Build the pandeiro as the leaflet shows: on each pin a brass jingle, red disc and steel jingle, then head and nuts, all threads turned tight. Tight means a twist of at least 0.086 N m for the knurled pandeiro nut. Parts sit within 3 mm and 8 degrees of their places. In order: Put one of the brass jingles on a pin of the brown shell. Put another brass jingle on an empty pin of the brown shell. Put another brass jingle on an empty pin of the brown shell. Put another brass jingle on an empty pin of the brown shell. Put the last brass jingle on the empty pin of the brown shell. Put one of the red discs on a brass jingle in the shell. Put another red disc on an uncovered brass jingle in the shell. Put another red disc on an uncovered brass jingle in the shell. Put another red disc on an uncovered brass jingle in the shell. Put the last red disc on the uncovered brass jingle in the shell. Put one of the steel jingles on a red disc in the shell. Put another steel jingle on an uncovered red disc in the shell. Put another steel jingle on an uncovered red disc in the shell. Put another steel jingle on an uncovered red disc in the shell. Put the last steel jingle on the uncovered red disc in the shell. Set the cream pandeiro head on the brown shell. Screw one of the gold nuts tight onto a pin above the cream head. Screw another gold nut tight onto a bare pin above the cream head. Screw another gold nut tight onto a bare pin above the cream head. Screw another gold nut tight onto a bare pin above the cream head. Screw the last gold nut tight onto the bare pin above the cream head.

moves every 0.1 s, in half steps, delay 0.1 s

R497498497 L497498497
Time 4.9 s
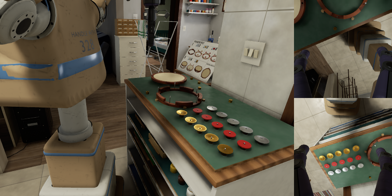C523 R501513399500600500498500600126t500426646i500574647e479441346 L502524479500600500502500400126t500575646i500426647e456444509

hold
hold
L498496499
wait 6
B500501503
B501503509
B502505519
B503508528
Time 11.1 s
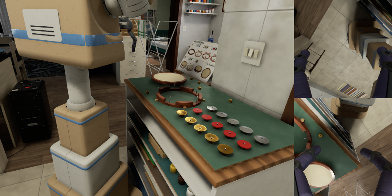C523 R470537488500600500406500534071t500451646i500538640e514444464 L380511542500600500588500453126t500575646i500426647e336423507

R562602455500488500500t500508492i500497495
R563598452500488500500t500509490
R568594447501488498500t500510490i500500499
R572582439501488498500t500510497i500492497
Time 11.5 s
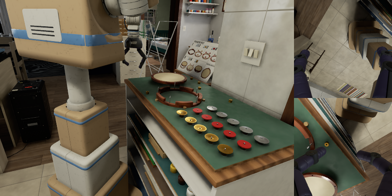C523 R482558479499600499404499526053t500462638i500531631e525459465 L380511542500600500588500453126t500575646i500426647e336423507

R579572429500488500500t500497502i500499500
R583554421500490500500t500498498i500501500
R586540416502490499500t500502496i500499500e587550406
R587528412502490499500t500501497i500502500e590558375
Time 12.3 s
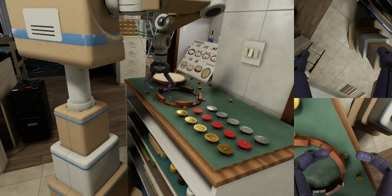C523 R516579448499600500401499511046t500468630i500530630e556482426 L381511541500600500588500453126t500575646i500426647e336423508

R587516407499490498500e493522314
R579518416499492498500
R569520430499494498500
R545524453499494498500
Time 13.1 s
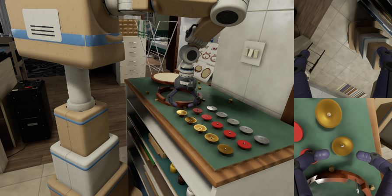C523 R539587424500600500400500502046t500468630i500531630e553487381 L381511542500600500588500453126t500575646i500426647e337423508

hold
R498500499
R496512501
R496526501
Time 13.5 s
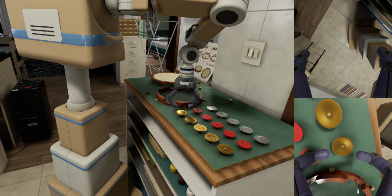C523 R539587423500600500400500502046t500468630i500531630e553487381 L381511541500600500588500453126t500575646i500426647e337423508

R498532501
R498530501
R498518499
R498504499
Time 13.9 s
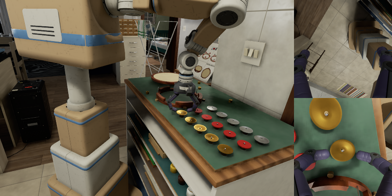C523 R539594424500600500400500502046t500468630i500531630e555488385 L381511542500600500588500453126t500575646i500426647e337423508

hold
hold
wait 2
R496494499
hold
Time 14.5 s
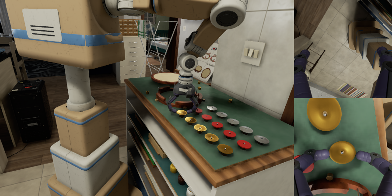C523 R539595424500600500400500502046t500468630i500531630e555489386 L381511542500600500588500453126t500575646i500426647e337423508

hold
hold
R500498500
R502500499502500501500
hold
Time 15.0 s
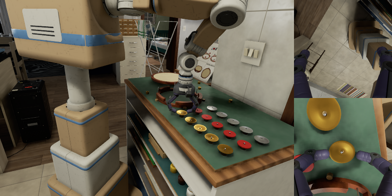C523 R539594424500600500400500502046t500468630i500531630e555488386 L381511541500600500588500453126t500575646i500426647e337423508

hold
hold
hold
R498498501498502499500t500503500i500495500
hold
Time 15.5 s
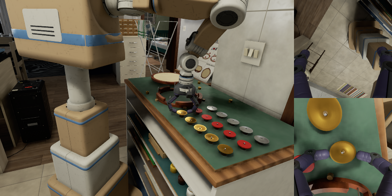C523 R540595424499600501400499502045t500469630i500531630e554488385 L381511541500600500588500453126t500575646i500426647e337423508

Rt500505500
Rt500506498i500494498
Rt500504499i500496499
R498496499t500503499i500496499
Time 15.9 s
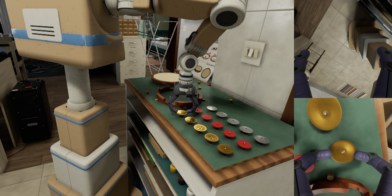C523 R540595424500600500400500503037t500473629i500526630e555489386 L381511542500600500588500453126t500575646i500426647e337423508

R498484499
R498470501t500504499
R504450505i500495498
R513438515499502498500
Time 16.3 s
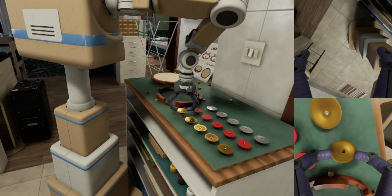C523 R540591424500600500400500503037t500473630i500527630e554488384 L381511541500600500588500453126t500575646i500426647e337423508

R533450540500508500500
R553470566500512500500
R567488585500516500500
R570496590500516500500
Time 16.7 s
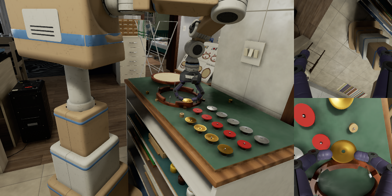C523 R550583436500600500401500511037t500473630i500527630e556486391 L381511542500600500588500453126t500575646i500426647e337423508

R570498590500516500500
R563498579499514498500
R544496558501512498500
R527496536
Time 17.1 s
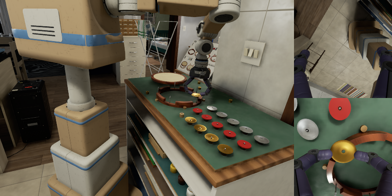C523 R562583451499600499402500520037t500473630i500527630e558486404 L381511542500600500588500453126t500575646i500426647e336423508

R513496517501504498500
hold
hold
hold
R496504501
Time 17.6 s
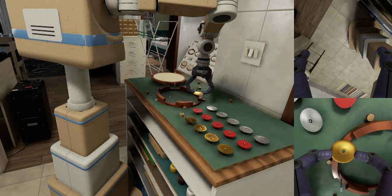C523 R565583455500600500403500522037t500473630i500527630e558486409 L381511541500600500588500453126t500575646i500426647e336423507

R495512504
R494516502
R496518499
R498530499
